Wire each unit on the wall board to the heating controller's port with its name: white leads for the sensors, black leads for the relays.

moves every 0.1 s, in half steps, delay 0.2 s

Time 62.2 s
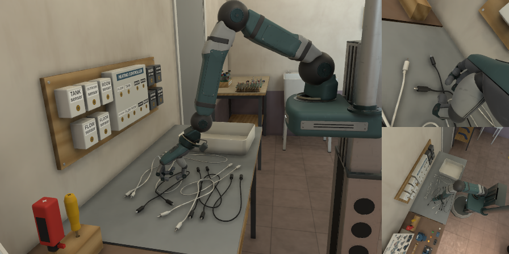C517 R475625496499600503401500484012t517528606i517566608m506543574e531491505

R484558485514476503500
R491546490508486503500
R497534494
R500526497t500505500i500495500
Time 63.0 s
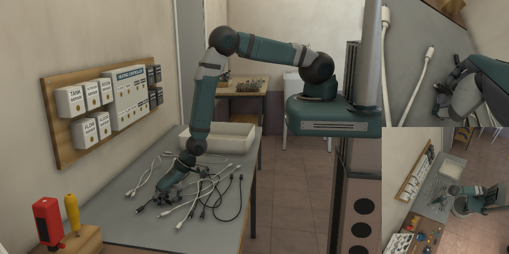C517 R470643492495599515407500464011t517529606i517565608m506543574e524506502

Rt500501500i500495500
Rt501503500i501495500
Ri501495500
Rt500500499i500499499
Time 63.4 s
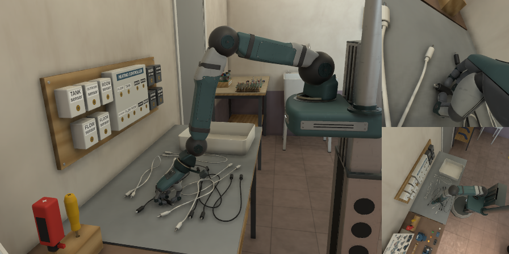C517 R470643492495599515407500464006t517531606i518560608m506543574e524506502

Rt500502498i500497497m500500498
Rt500506497i501495496m500500497
Ri501494497m500500497
R500500500500502500500t500506498i501493497m500500497
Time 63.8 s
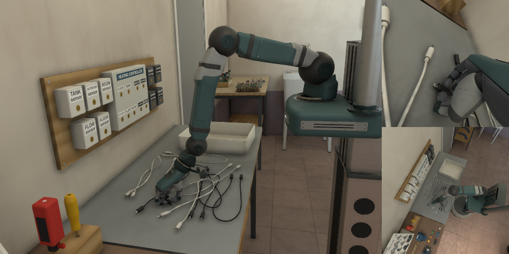C517 R470643492495599515407500464004t518532606i518558607m506543573e524506502

R500500500493510498500m500500497
R500500503486520499500t500506498m500500497
R500500503477532499500m500500497
R500500503472538499500i501492496m500500497
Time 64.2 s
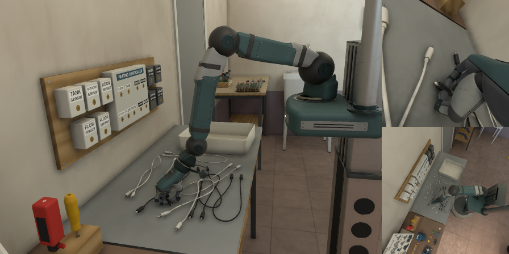C517 R470643492496599513406500467002t518534605i518558608m506544570e524506502

R501500504468544497500
R501500504466546498500m500500497
R501500504464546503500
R504502504463546507500
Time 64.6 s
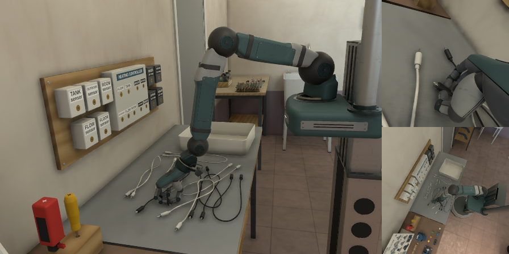C517 R470643492498600490400498499001t518534606i518558608m507544566e524507504

R504504504461544508500m500501498
R503504503461540511500
R504504502465534513500
R503504503470530511500
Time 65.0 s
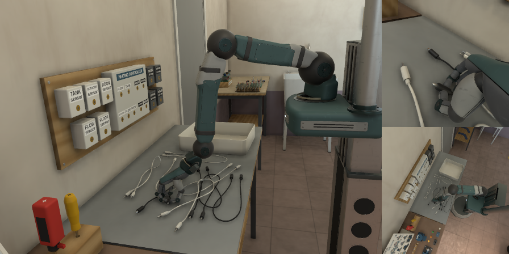C517 R470643491486593466405498533001t517534606i518557608m507544564e523510505

R503504503476522509500
R501502501484514506500
R501502499493506504500
hold
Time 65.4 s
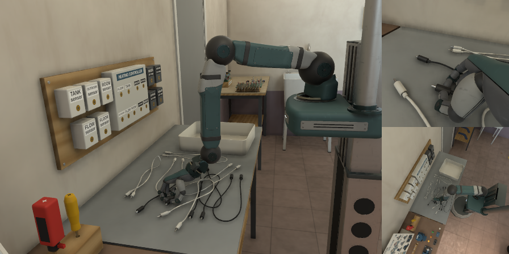C517 R470643491472583452413499550002t517534606i518557608m507545563e522513506

R500502500
R500502500500500500500
hold
hold
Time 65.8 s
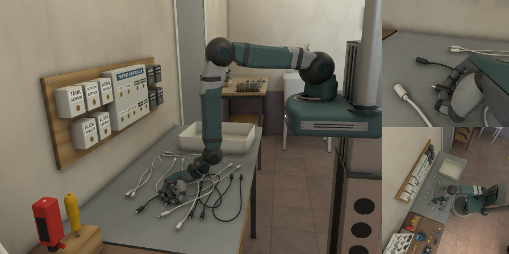C517 R470643491469581450415500552002t517534606i518557608m507545563e521514506

R500500500
hold
R500496500
R500488500
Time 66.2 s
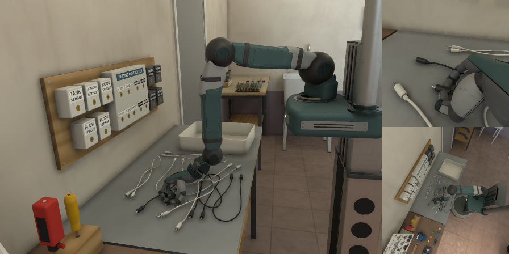C517 R470643491469581450415500552002t517534606i518557608m507545563e521514506

R499466501
R500442508499504499500
R498430537496512496500
R497428568492522491500
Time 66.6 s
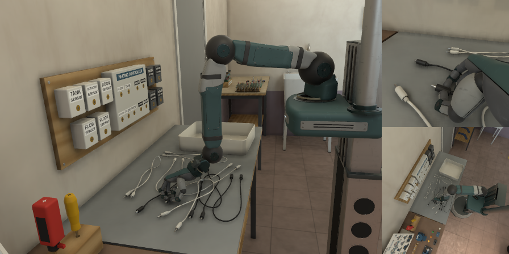C517 R470639491469581450415500552002t517534606i518557608m507545563e522511506

R496436593488530490500
R495444610486536488500
R494448616486538488500
R496448617486538488500
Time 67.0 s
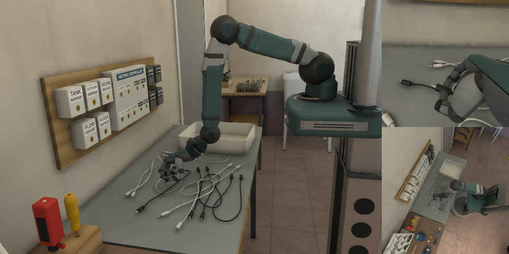C517 R470624504466580451424507564002t517534606i518557608m507545563e527496514

R494448619486538488500
R496448620485538489500
R496448620486538491500
R496448620486538491500
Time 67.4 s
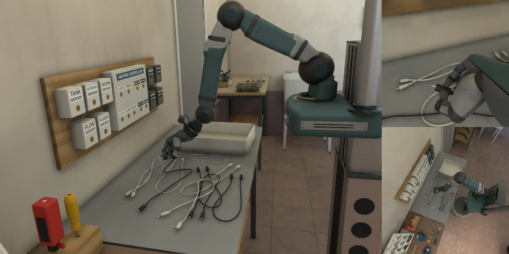C517 R468613529459578453446521582002t517534606i518557608m507545563e535484527

R496448620486538491500
R494448619486536491500
R496448617486536494500
R497448619486536494500
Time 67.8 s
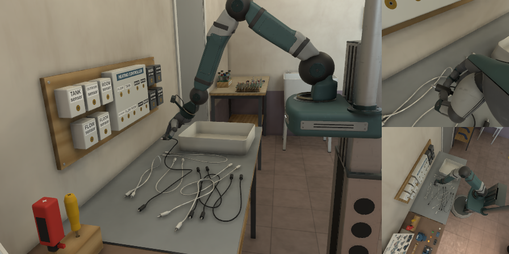C517 R467600557450576457476535590002t517534606i518557608m507545563e545476538

R497448619486534494500
R496448617486534494500
R490452611486532494500
R477462599489526494500
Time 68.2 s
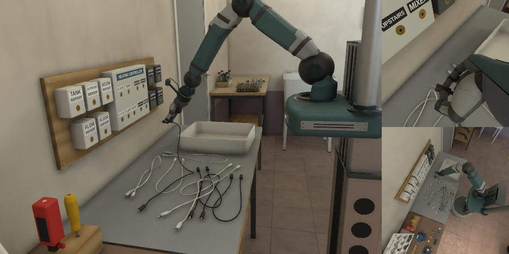C517 R465590579444574463499545589002t517534606i518557608m507545563e549474544

R454478574492516497500
R438494548496508498500
R443502527499502501500
R458500514
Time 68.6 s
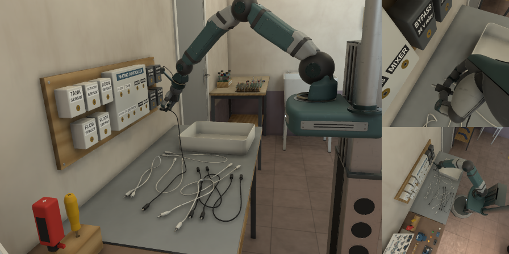C517 R459582599441573467518552583002t517534606i518557608m507545563e549479551

R480498505
hold
R500500500
hold
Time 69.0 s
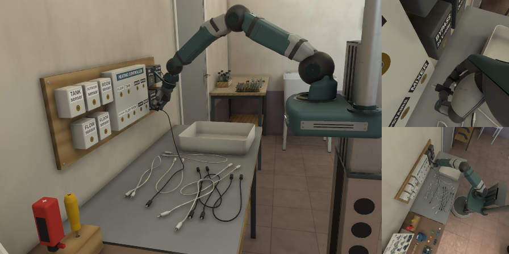C517 R450582603440573467519553583002t517534606i518557608m507545563e544486553

R499500501500502503500
R496498501500508508500
R491496502498514513500
R491496502498514513500
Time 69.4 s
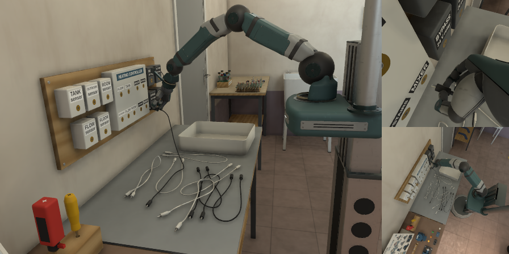C517 R450582603438572468519553583002t517534606i518557608m507545563e544486553

R491498502499512511500
R491498502
R490498504500502503500
R490498504
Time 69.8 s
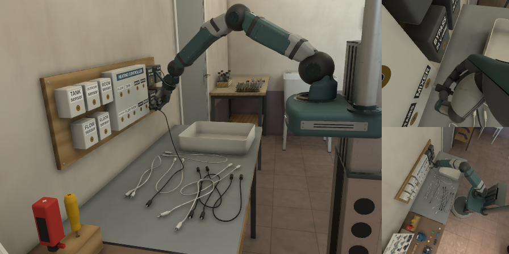C517 R447581604430566474522556580002t517534606i518557608m507545563e544486553

R491496502499502501500
R494494503498506504500
R497492503498508507500
R497492503497510508500
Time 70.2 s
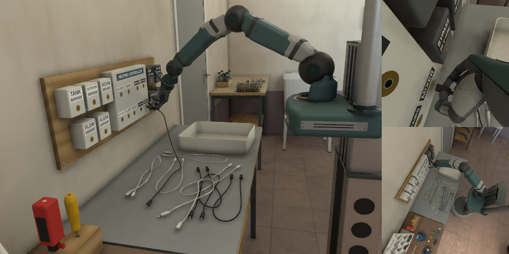C517 R446580605428564475523557579002t517534606i518557608m507545563e543487553

R497492503498510507500
R497494503499500499500
R497496503499492490500
R497498503499494490500t502506497i501493497
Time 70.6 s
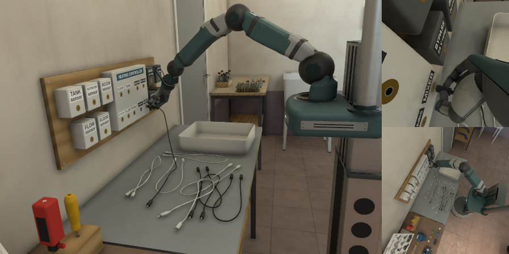C517 R445579605424561478525559577002t517534606i518557608m507545563e544486552

hold
hold
hold
hold
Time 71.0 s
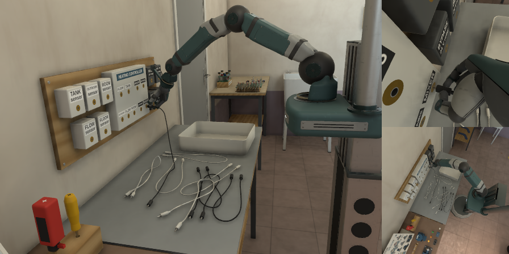C517 R445579605428565475525558578002t517534606i518557608m507545563e543487553

R496498501t502508496i502491495
R494498500t503517490i504483489m500500501
R490498501t505525483i506476481
R489498502t504525482
R484496503t504526482i506474480
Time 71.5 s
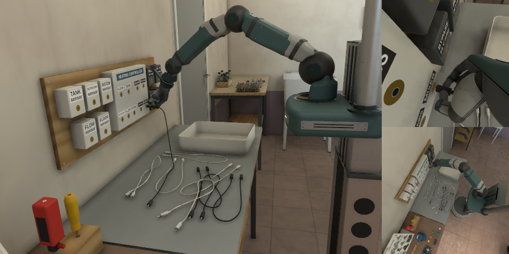C517 R445579605428565475525558578002t517534606i518557608m507545563e543487553

R481496503t505526482m500500499
R480496505
R480496505
R476496506501498501500
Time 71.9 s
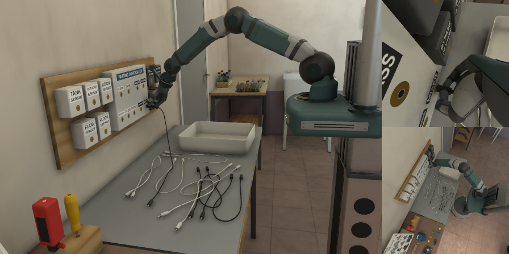C517 R444579605428565474525558577001t517535606i518558609m506545563e542489553

R474496507
hold
R476498506
hold
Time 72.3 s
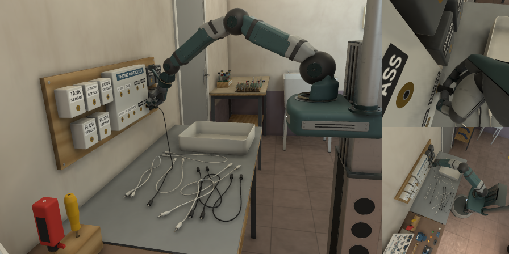C517 R443579606429565474525558577001t515536605i518558609m507545563e542490554

hold
R489498502501500501500
R499498499t505520488i505478485
R500498497t502507497i502492496
Rt500499500i500501500
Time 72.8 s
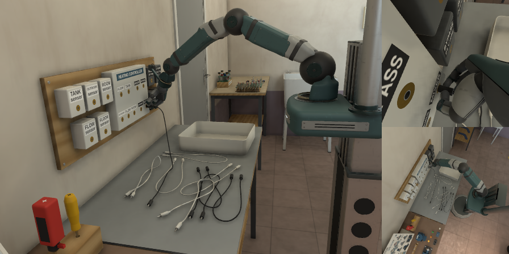C517 R443579606428565475525558577001t515536605i518558609m507545563e542489553

Rt499496501i499503500
Rt499494501i499505500
Rt500490502i498509499m500499505
Rt502495500i499508498m500500506
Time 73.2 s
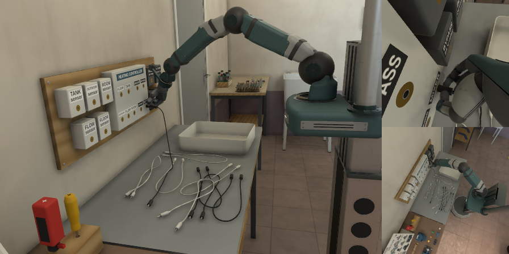C517 R443579606428565475525558577003t515534606i518560610m507545563e542488553

Ri500504498m500501507
R504496502t502501499i500499499m500500506
R518484505500502500500m500499505
R539470508500504500500
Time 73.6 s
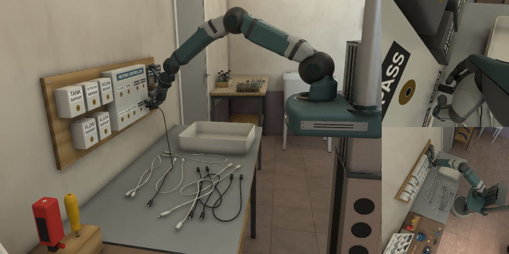C517 R443579605428565474525558578015t516527607i517568608m507544569e542488553

R567464499500506500500m500500502
R584466483
R591476458502498496500
R585490436502490493500
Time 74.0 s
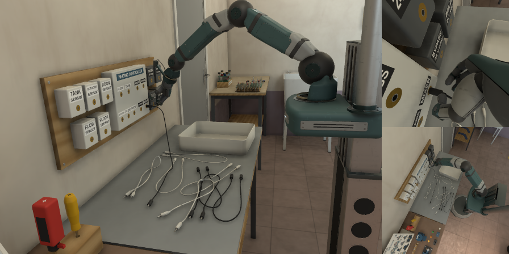C517 R453572606427564477527558577012t517528606i517566608m507543574e551476550

R551516413506474489500
R513538396508460485500
R491550386509452483500
R483552386509450483500
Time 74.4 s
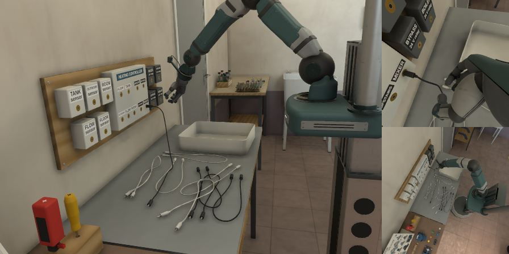C517 R468572593432568472522555580012t517528606i517566608m507544574e558468545

R481552384511448485500
R480550386509448486500
R480546394508452488500
R482542406506458489500
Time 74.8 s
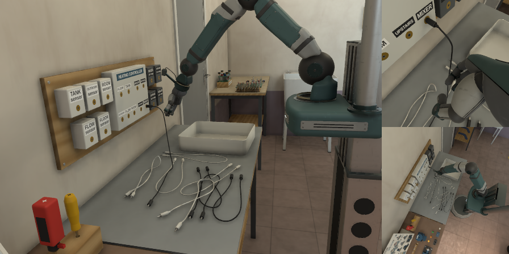C517 R466584565457578455493547588012t517528606i517566608m507544574e551470537

R488530430505468493500
R492520450504478496500
R496510474501488499500
hold
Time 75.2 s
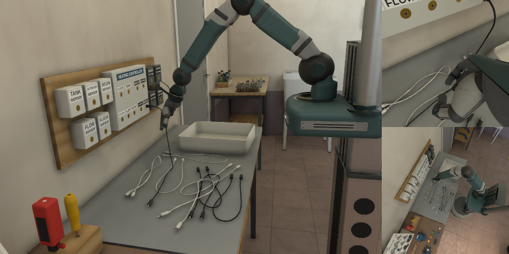C517 R464592549475583450473544586012t517528606i517566608m507544574e546473533

R500500497
hold
hold
hold
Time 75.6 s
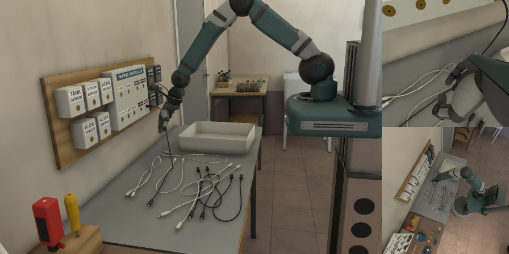C517 R463593546479583449469543584012t517528606i517566608m507544574e545474532

R499514482503490503500
R499530457510478508500
R500546435514466512500
R499554422516460515500
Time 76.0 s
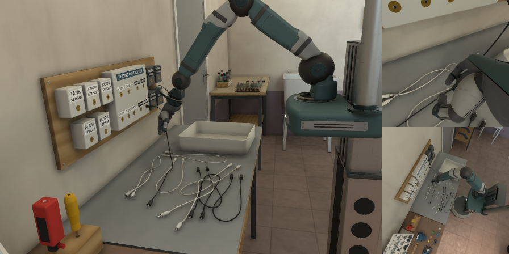C517 R463596543480584450464541584012t517528606i517566608m507544574e544474531

R500560414518456516500
R500562408518454516500
R500562405519454518500
R499560406520454519500
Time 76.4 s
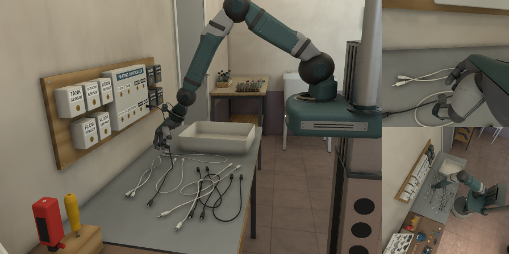C517 R463608526486588455436526572012t517528606i517566608m507544574e539479525

R503558414519458518500
R502552425516464515500
R500538441511474512500
R501524459508482509500
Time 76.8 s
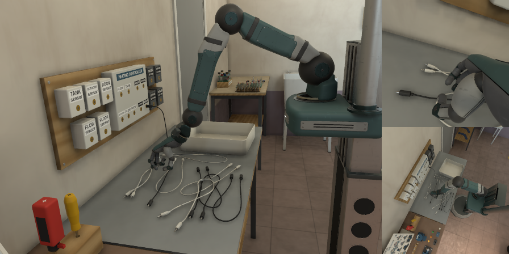C517 R464622506487593465412506547012t517528606i517566608m507544574e530491515

R501512477
hold
R500500497499500501500
hold
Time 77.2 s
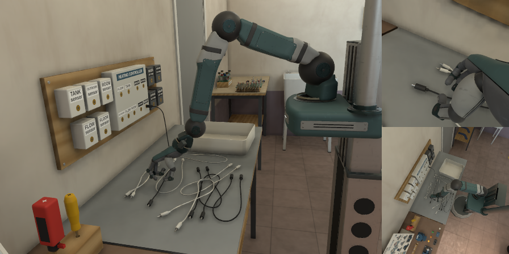C517 R464625501487593467408501539012t517528606i517566608m507544574e528494512

R500500500500500500500
R497502500
R488516490500498500500
R474532478500496500500
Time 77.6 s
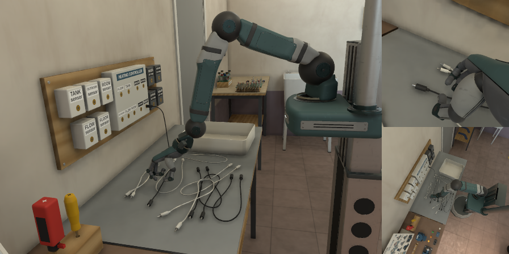C517 R464626501486593467408500539012t517528606i517566608m507544574e528495511

R465544467500494500500
R462550464500494500500
R471548475501494501500
R484542485
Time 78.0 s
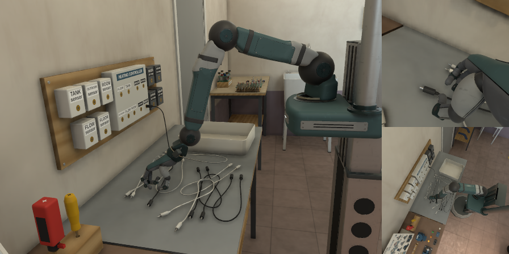C517 R457634495488593466406501535012t517528606i517566608m507544574e524505508

R492534494
R499526499
R501514501
hold
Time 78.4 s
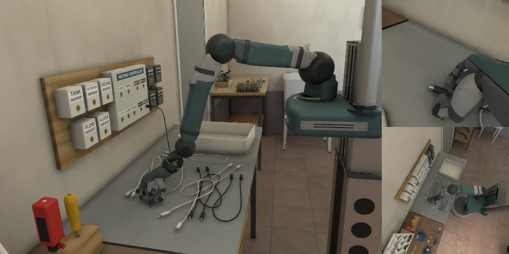C517 R454642492488593467406500534012t517528606i517566608m507544574e522513507

hold
Rt501504500i501495500
hold
Rt500504500
Ri500495500
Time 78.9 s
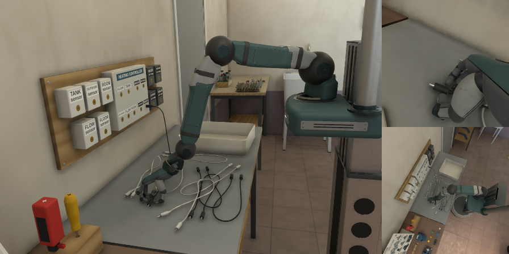C517 R454643493488593467406500534011t517528606i517566608m507544574e522513507

Rt500502500i500495500
Rt500502500i500495500
Rt500503500
Rt500500499i500499499
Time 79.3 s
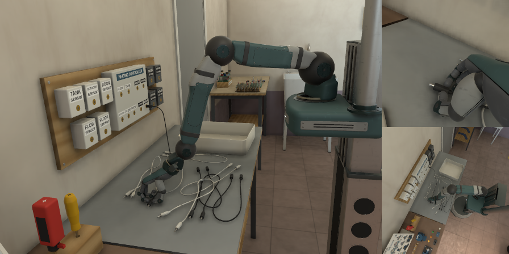C517 R454643493488593467406500534004t517532606i518559608m507544574e522513507

Rt501503498i501496497m500500498
Rt501505497i501494496m500500497
Rm500500497
Rt500506497i501493497m500500497
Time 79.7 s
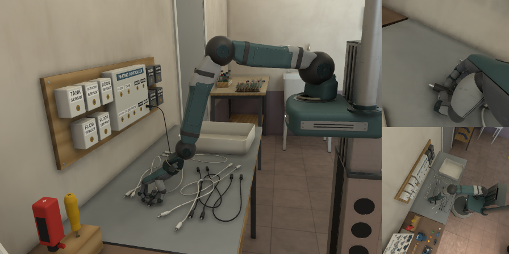C517 R454643493488593467406500534002t518533606i519557607m507544573e522513507

Rm500500497
Rm500500497
Rt500506497m500500497
hold
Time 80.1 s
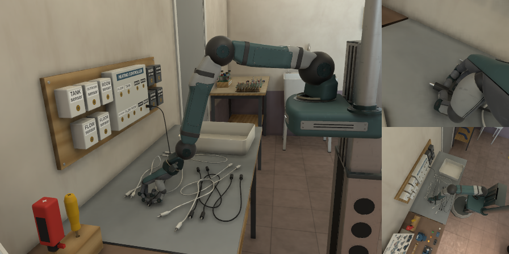C517 R454643493488593467406500534002t518534606i518557607m507544570e522513507

R500496500m500500497
R500488500
R500468500m500500497
R500444500499502499500
R500420500496504498500
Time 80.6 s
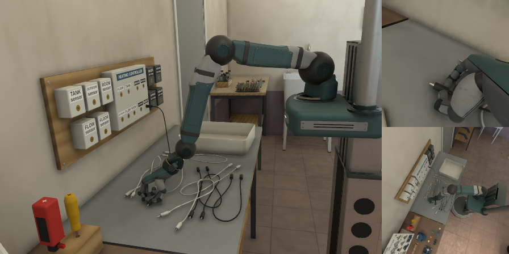C517 R454642493488593467406500534001t518534606i518557608m507544565e522512507

R500402500494508497500m500501499
R500390503489512494500
R501382507488518492500
R503384524485524492500
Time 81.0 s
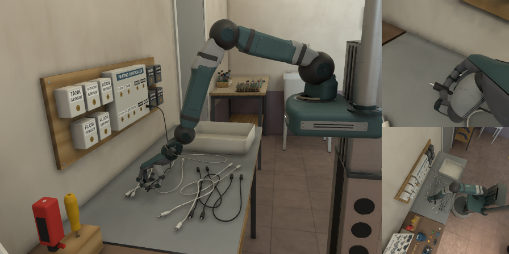C517 R454622493488592464408503538002t518534606i518557608m507544563e529493508

R506394546485528492500
R511412574486532491500
R514432596488534492500
R515448608489536494500
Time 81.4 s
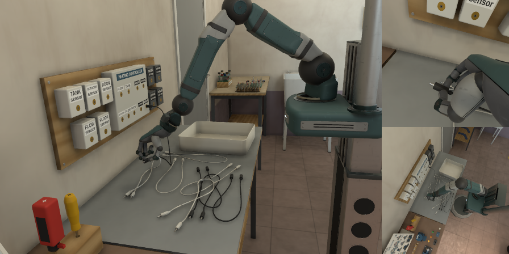C517 R455601498485589457415511551002t518534606i518557608m507545563e538479511

R516458615490536495500
R517462617492536497500
R517462620490536498500
R517462620490536498500
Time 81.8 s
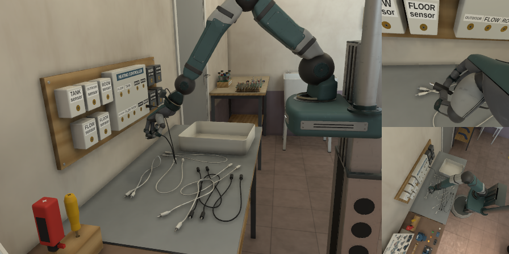C517 R458587523476585454435521573002t518534606i518557608m507545563e548469522

R518462618492536497500
R518462618490536498500
R517460620490536498500
R517460620490536498500
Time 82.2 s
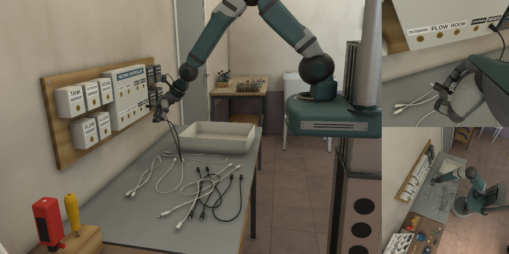C517 R461580544466583455454527584002t518534606i518557608m507545563e553466529

R520460620490536498500
R520462620492534500500
R518462618492534500500
R518462618492534500500
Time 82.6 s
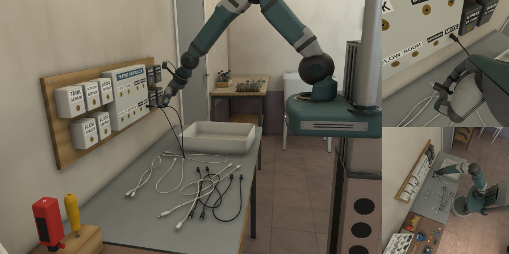C517 R465570572454579460481535592002t518534606i518557608m507545563e559464538

R520460617492534500500
R519460616491532502500
R517462614491532502500
R509466611493530501500
